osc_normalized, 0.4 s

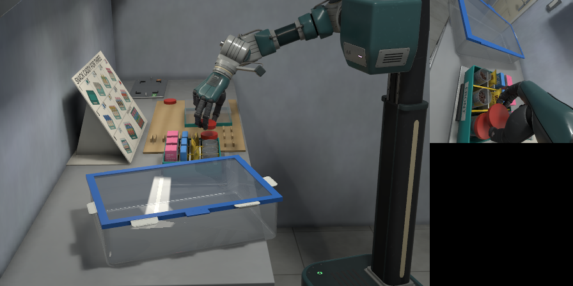R 591 66 132, 16 -16 -97, 73 68 1, 43, tips 15 16 124, 24 73 125, 6 75 125, -10 43 56, -22 41 51. Base. Camera 1013 1654 644, -25 -91 -33, -96 27 -2

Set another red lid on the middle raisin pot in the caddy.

[0.029, 0.260, -0.056, -0.023, -0.005, 0.102, 0.41, 0.000, 0.000, 0.000, 0.000, 0.000, 0.000, 0.000, 0.000, 0.000, 0.000, 0.000, 0.000, 0.000, 0.000, 0.000, 0.000, 0.000, 0.000]
